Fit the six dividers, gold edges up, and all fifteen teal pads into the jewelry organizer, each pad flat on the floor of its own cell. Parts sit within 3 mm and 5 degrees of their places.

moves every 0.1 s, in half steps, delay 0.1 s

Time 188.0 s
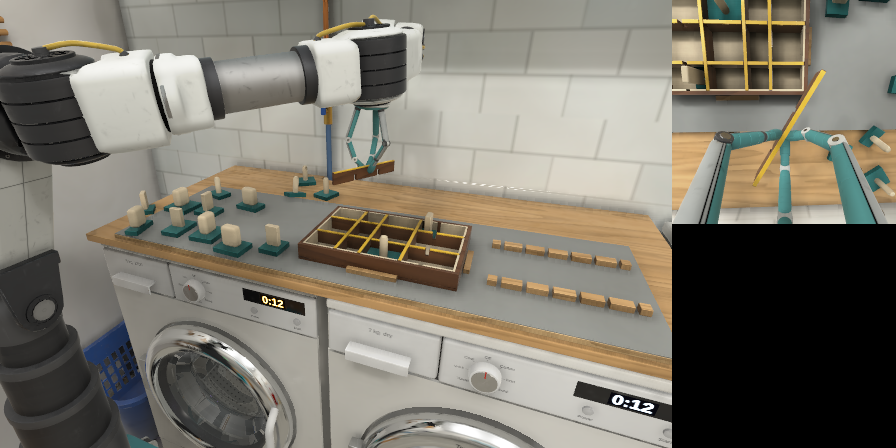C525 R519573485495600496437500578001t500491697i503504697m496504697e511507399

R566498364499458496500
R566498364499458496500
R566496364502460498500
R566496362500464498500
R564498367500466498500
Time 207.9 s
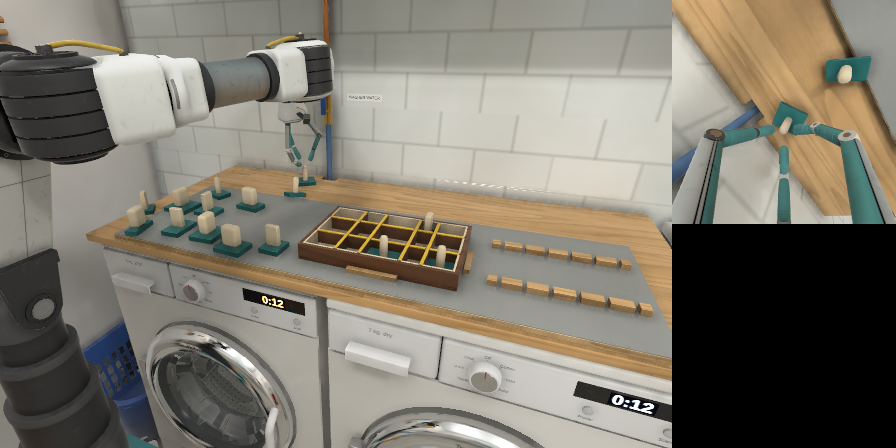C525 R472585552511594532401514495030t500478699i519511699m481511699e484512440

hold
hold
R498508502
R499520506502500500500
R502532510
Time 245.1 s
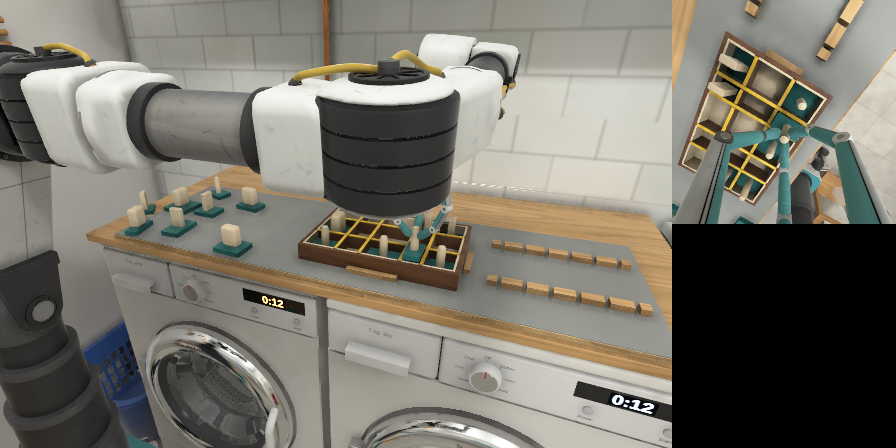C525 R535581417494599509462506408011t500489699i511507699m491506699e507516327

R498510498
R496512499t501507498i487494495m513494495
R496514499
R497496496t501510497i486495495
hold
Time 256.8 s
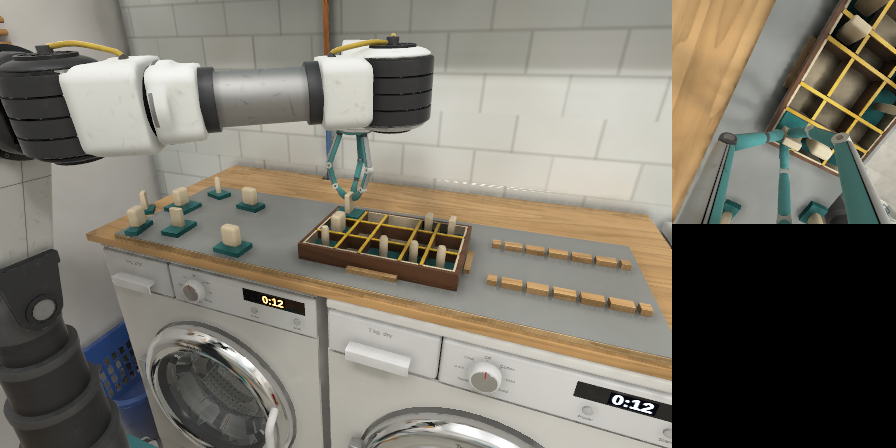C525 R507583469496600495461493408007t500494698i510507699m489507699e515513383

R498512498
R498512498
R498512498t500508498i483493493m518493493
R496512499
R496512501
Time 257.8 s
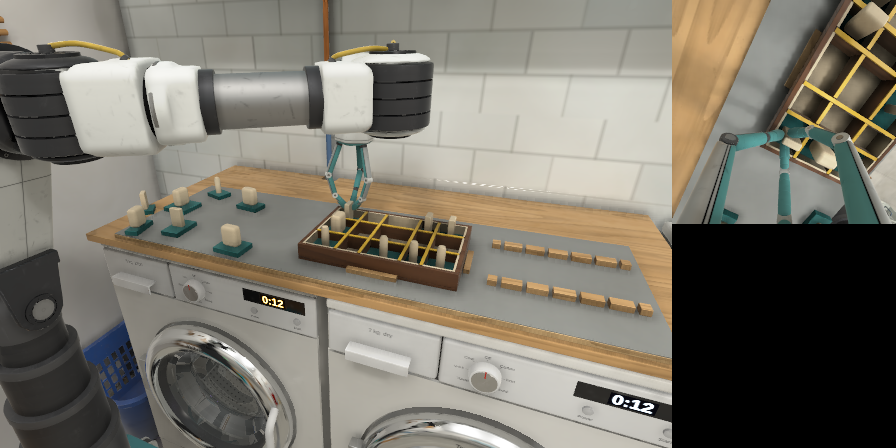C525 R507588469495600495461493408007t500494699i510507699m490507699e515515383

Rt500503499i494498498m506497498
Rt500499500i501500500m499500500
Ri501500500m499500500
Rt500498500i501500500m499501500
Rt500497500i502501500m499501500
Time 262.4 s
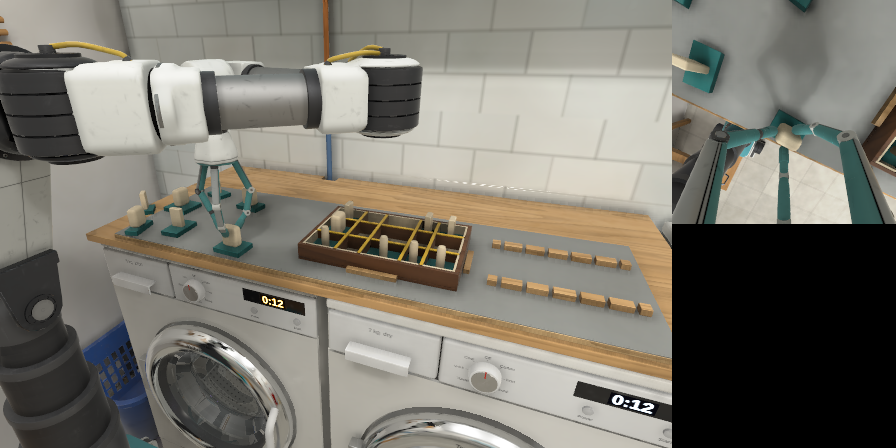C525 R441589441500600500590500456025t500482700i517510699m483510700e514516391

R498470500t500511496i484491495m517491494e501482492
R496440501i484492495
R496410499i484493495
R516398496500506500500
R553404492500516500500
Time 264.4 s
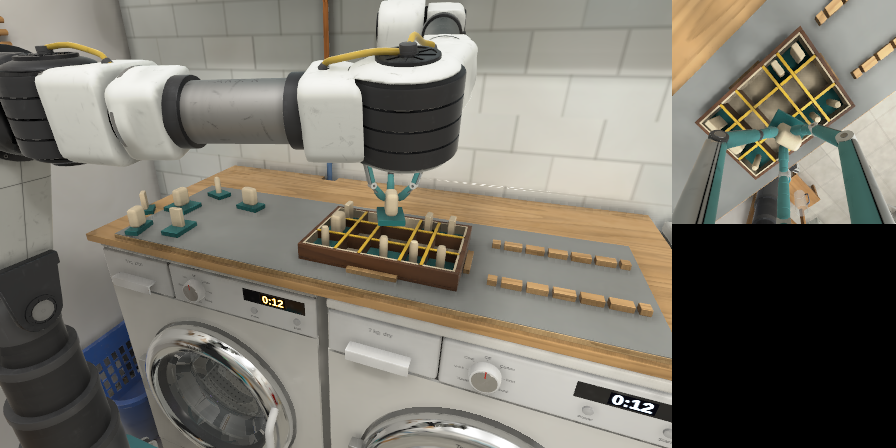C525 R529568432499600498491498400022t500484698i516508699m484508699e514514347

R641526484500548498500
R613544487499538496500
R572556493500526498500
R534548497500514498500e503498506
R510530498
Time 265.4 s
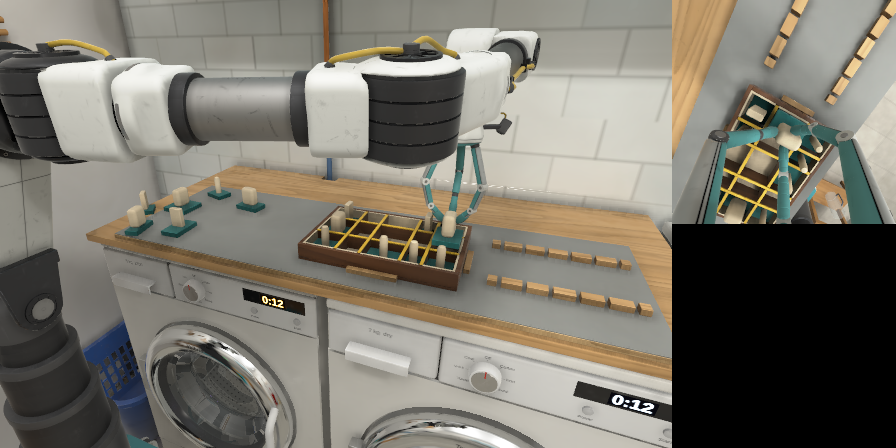C525 R555579429499600497461497408022t500484698i516508699m484508699e515514351

hold
hold
R496494501
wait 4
R495498497502500500500
R495502497
R495506497502502500500
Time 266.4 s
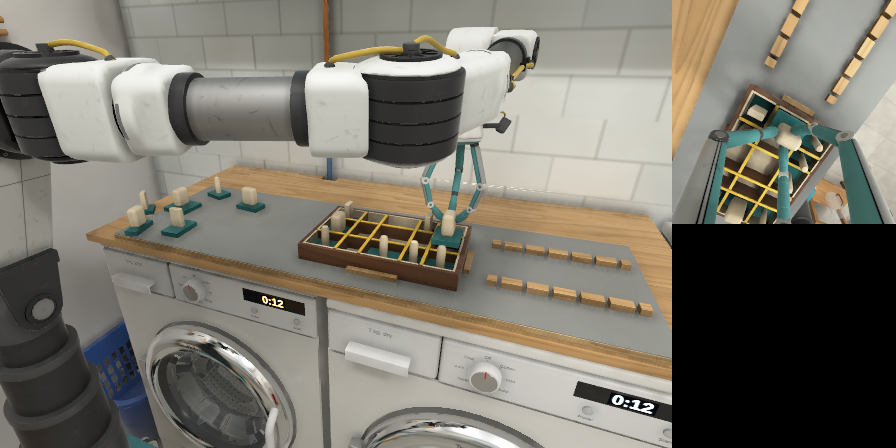C525 R554579430499600497461497408022t500484698i516508699m484508699e515514351

R496508499
R496510499t500508498i483494494m518493493
R496512499
R498512498
R498512500
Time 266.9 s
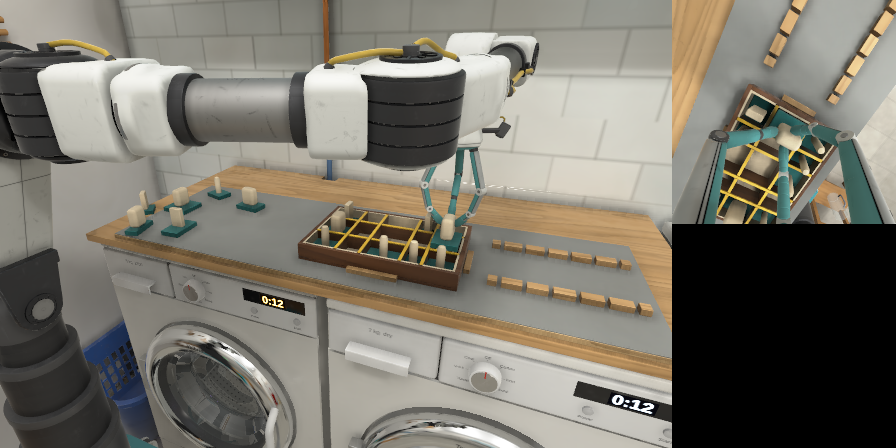C525 R554581429499600498460498408022t500484699i516508699m484508699e515514350

R498510500
R496510499
R496510499
R496512499
R496512499
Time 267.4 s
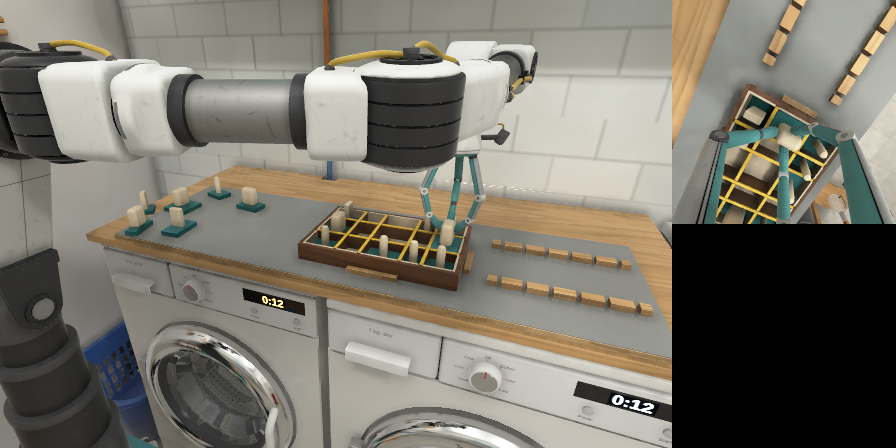C525 R554584429499600498460498408022t500484699i516508699m484508699e515515350

R498512498
R498512498
R498512498
R496510499
R496506501
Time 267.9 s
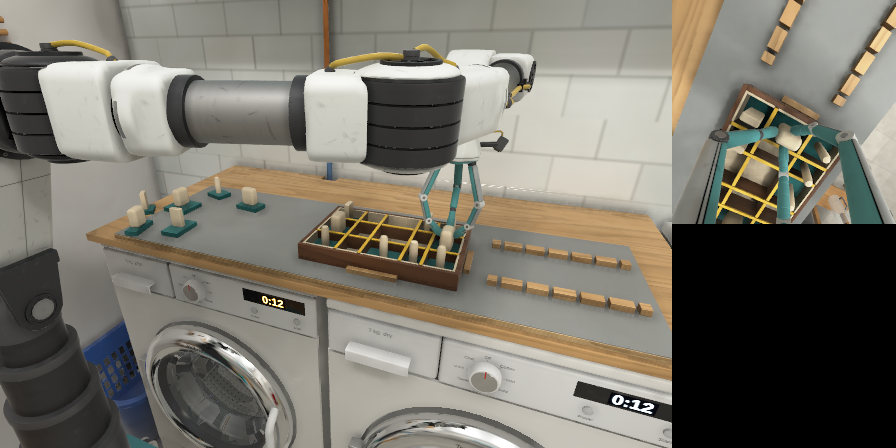C525 R554587429499600498460498408022t500484699i516508699m484508699e515515350

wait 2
R498498498
hold
Rt500503499i491497497m509497497
Rt500499500i500500501m501500500
R497498496i501500500m499500500
Rt500499500i501501500m499501500
Rt500498500i501501500m499501500
Rt500497500i502502500m498501500
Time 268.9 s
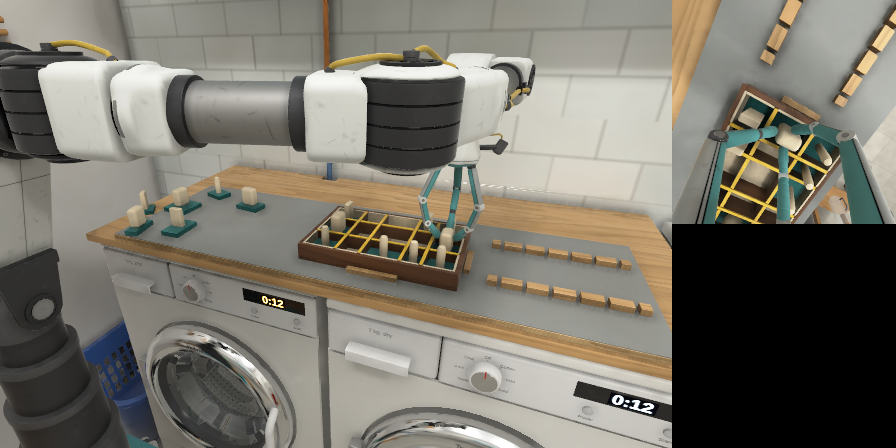C525 R554588429499600498460498408026t500482699i518510699m482509699e515515350

Rt500495500i504502500m497503500
Rt500495500i503502500
Rt500497501
Rt500498501
hold
R495496497
hold
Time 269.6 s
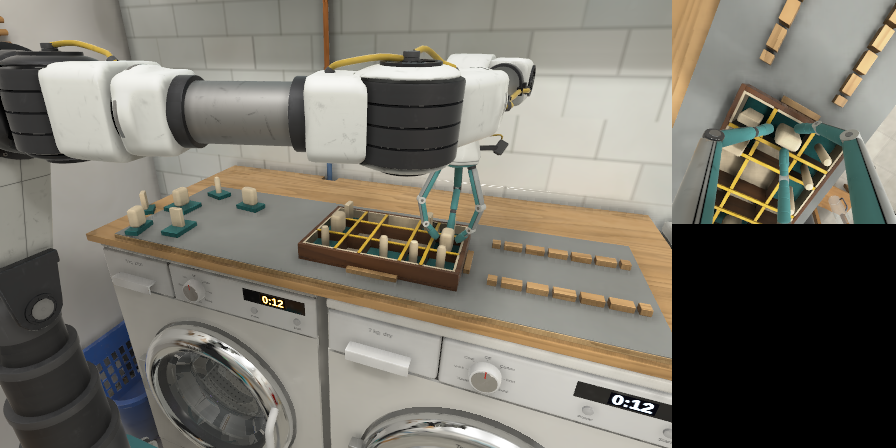C525 R554588429499600498460498408036t500475700i521512699m479512699e515516350

hold
R497496496
hold
R498496498
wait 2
R496472499
R490450502t500497500i503502500m498501500
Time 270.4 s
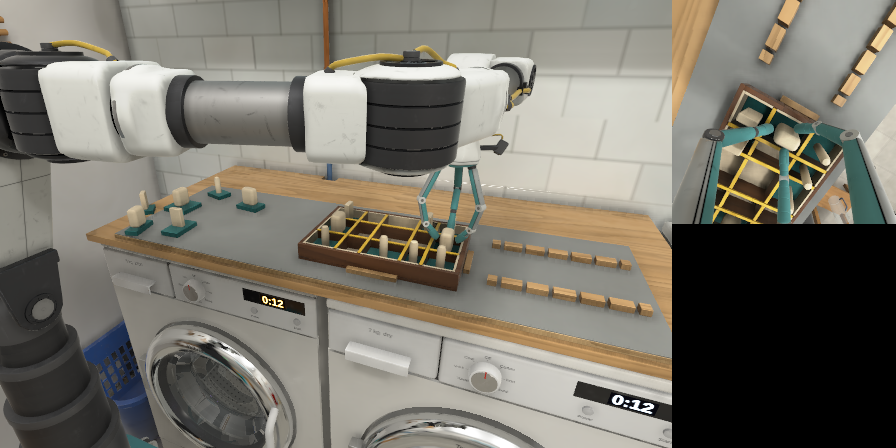C525 R554588429499600498460498408036t500475700i521512699m479512699e515515349

R460434514m497502500
R424436532
R388456548t500499500
R365474557
R356490561e507496529
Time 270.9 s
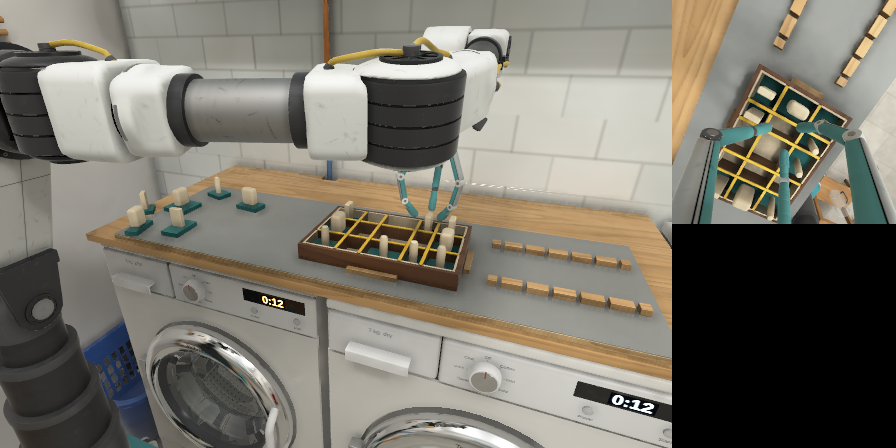C525 R542577434499600498460498408043t500472700i524514699m476514699e515514350

R352496563e508492537
R352498563
R352496563502502502500
R352496561
R352496561
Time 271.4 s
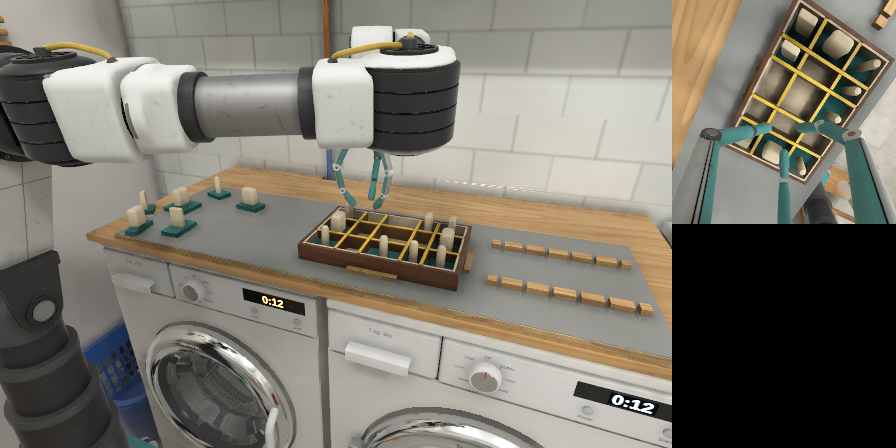C525 R512577448500600499460499408043t500472700i524514699m476514699e516513359

R352498563
R352500563500502500500
R352500563e491492602
R352498561
R352496561
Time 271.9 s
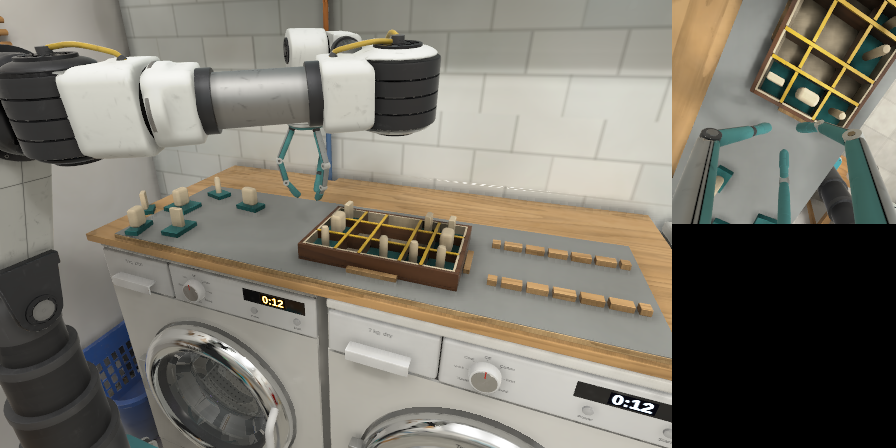C525 R481577461500600499459499409043t500472700i524514699m476514699e516512379

R352498561
R354498563502502502500
R354498563e452490623
R354496561
R352496561502502500500
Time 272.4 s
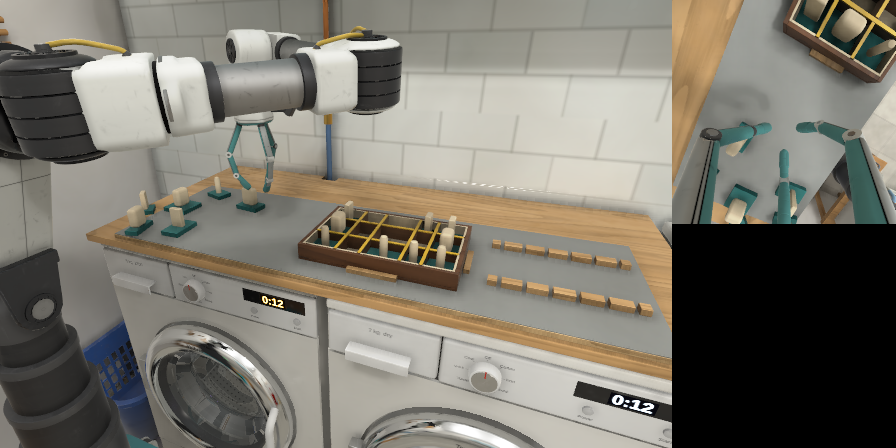C525 R451577475500600499458499409043t500472700i524514699m476514699e509511405

R352498563
R352498563
R354498563
R354498561
R354500561
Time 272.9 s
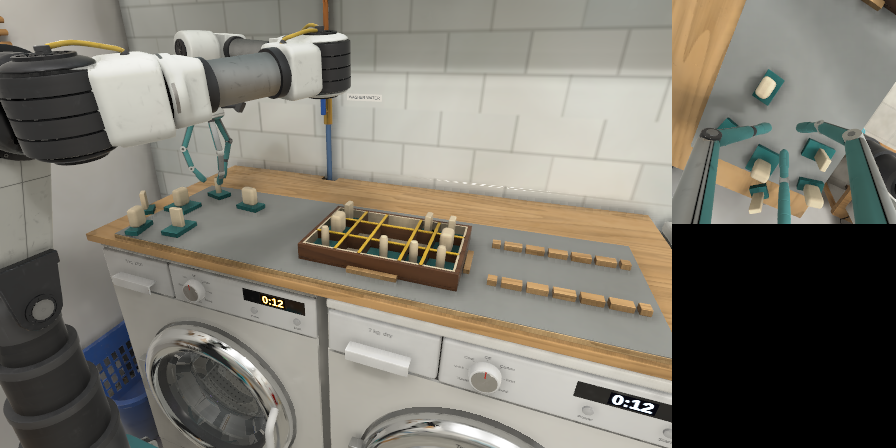C525 R420577489500600499457500410043t500472700i524514699m476514699e492509432

R361502558
R390514545502502500500
R424524530
R462522514
hold
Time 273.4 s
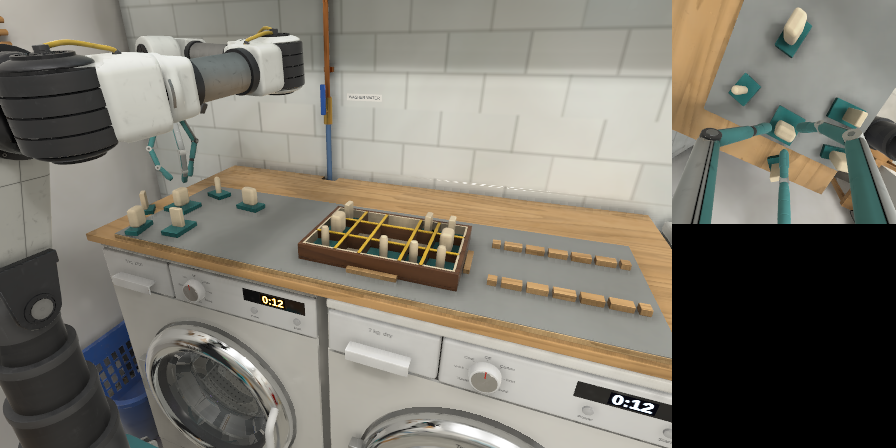C525 R397580499501600500456500410043t500472700i524514699m476514699e471509450

R496502501
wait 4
R498500498
hold
hold
R498512498
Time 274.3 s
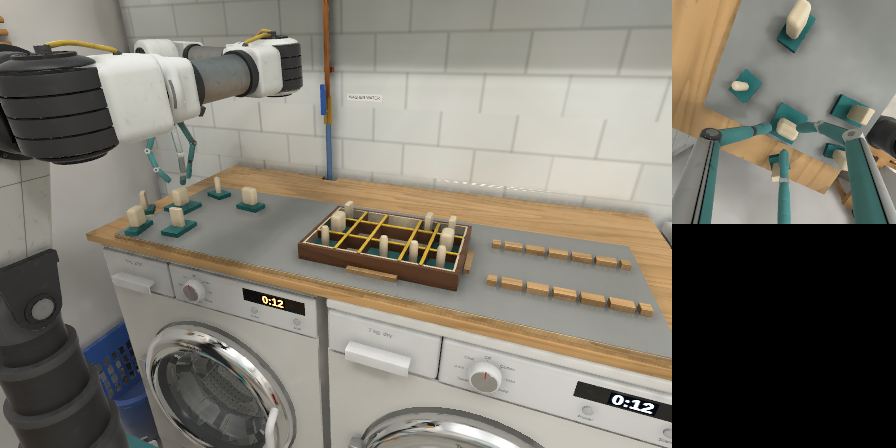C525 R396581499500600500456500410043t500472700i524514699m476514699e470510451

R498524498
R498538498
R498542498t500503500i498499500m502498500
R498536498t500506500i496498500m504497500
R498526498i496498500
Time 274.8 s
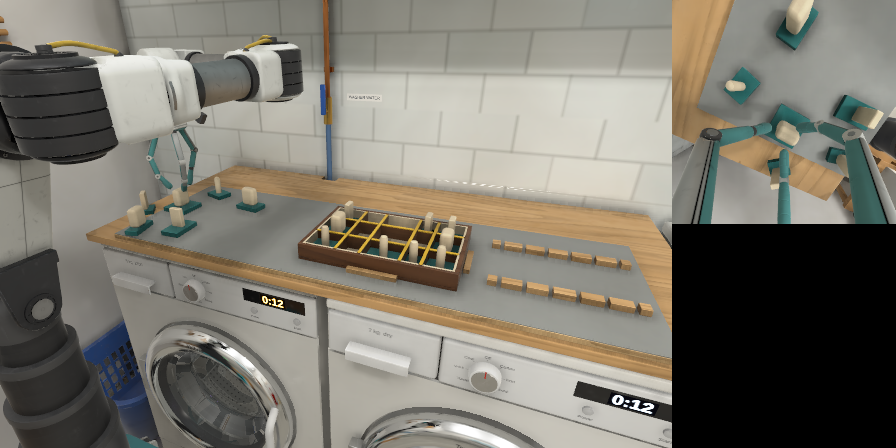C525 R396586499500600500456500410042t500473700i524514699m476514699e470513451

Rt500506500i496498500m504498500
Rt500506500i496498500m504498500
Rt500506500i496498500m504498500
Rt500506500i496498500m504498500
Rt500501500i496497500m501500500
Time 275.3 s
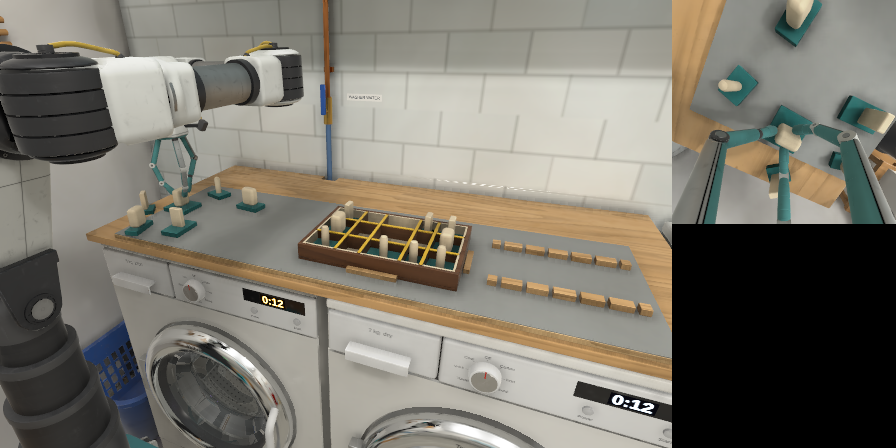C525 R396590499500600500456500410026t500482700i518511699m482510700e470515451

Rt500504498i495496498m506496498
Rt500509497i489493496m512493496
Rt500513495i485491494m517490494
R498488498i485492494
R498468498
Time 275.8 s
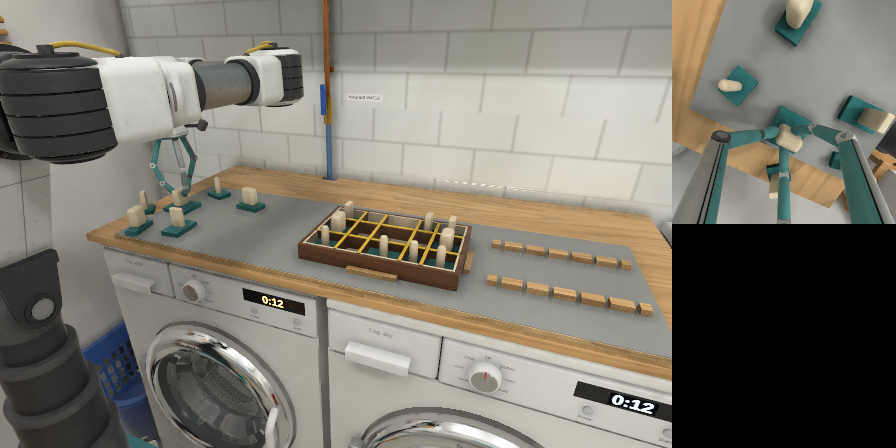C525 R396590499500600500456500410022t500485699i516509699m484509699e470515451

R498436498
R496404499t500510497m516491494e498448498
R519394489498500500500e516442485
R555404473
R596432455
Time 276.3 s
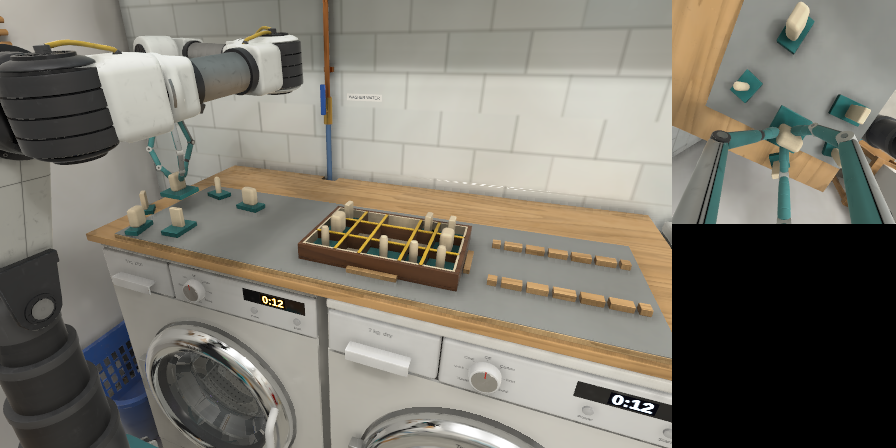C525 R396577499500600500456500410021t500486699i516509699m484509699e470508450

R625462442498498500500
R638484436
R642494434
R644498433498498500500i484493494
R644498433
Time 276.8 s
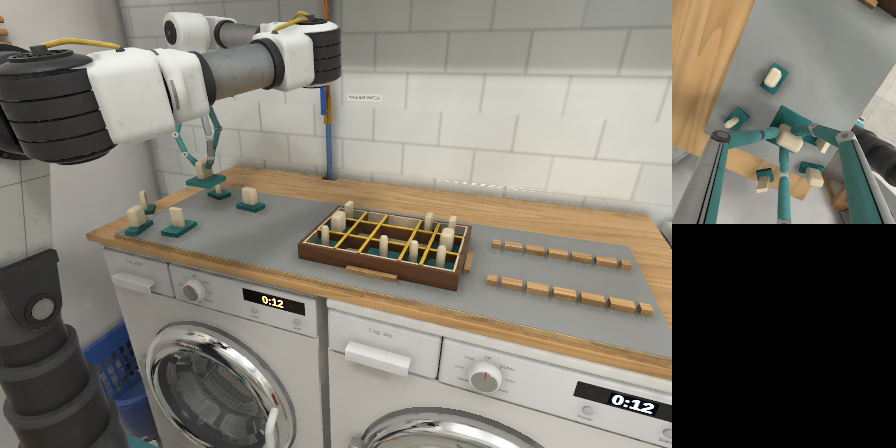C525 R421568488499600500457499410021t500486699i516509699m484509699e490505433

R642498434
R642498434498498498500
R642498434e565510369
R644498433498498498500e555510368
R642498434m517492493e545508370
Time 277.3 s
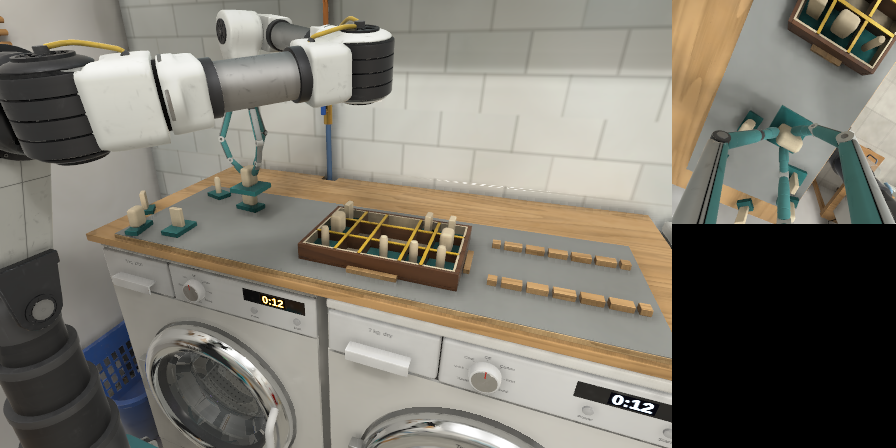C525 R452568474499600499458499409021t500486699i515510699m483509699e508508407

R642498434498498500500e537508369
R642498436e528514376
R644496435498498500500e520514382
R644498433e513512387
R644496433500498498500
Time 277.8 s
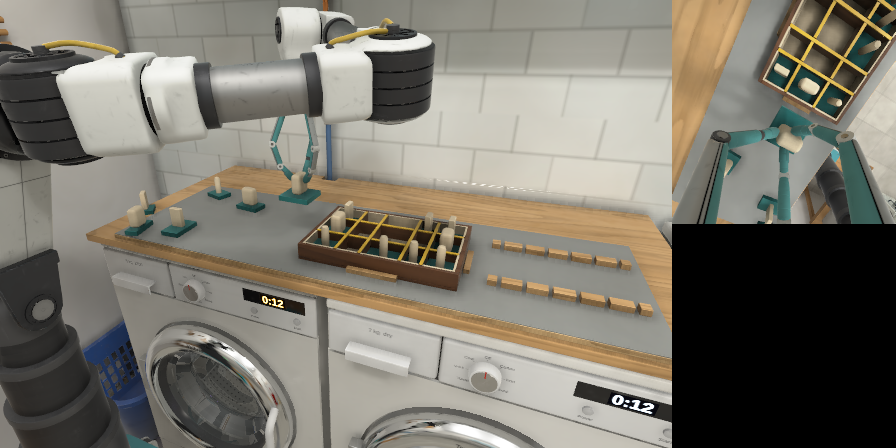C525 R483569460498600498460497409021t500486699i515510699m484509699e515510380

R642496434500498498500
R642498434
R640508436498498498500
R636524439
R609540449
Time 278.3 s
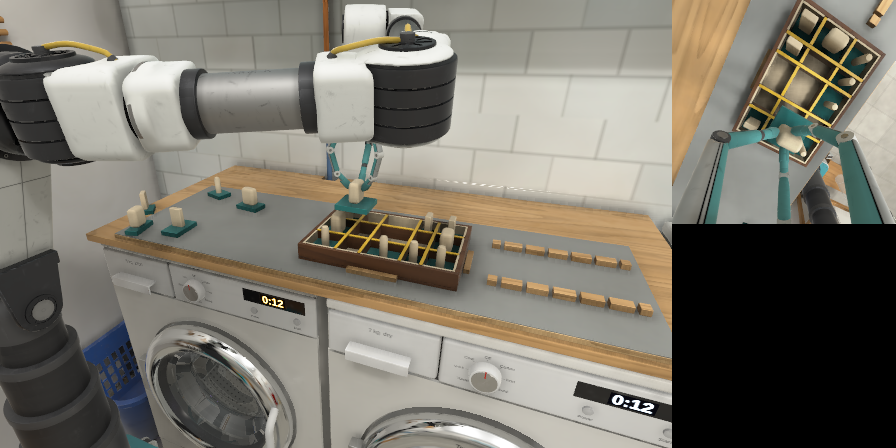C525 R513569447498600498461497408021t500486699i515510699m484509699e516512361

R573554464500498498500
R535550480t500509498m518493494
hold
R500510498
hold
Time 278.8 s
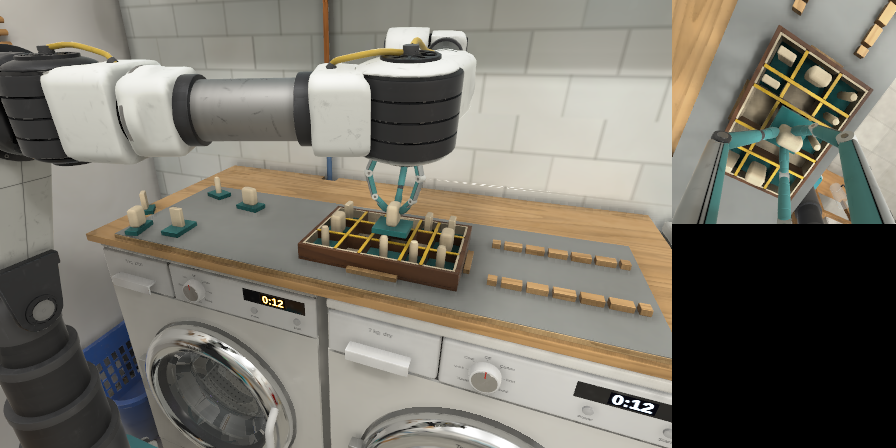C525 R529578439498600497462496408021t500486699i516510699m484510699e515514354

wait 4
R496496501
hold
Ri483493494m517492494
hold
hold
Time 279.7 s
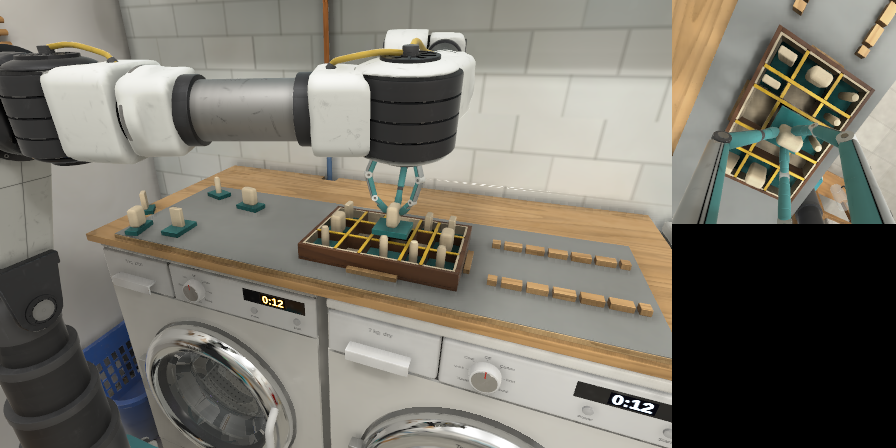C525 R529579440499600497462497408021t500486699i516510699m484510699e515514354

R498498500502502500500
R499500504502504498500
R499504504504504497500
R498506502
R498508500
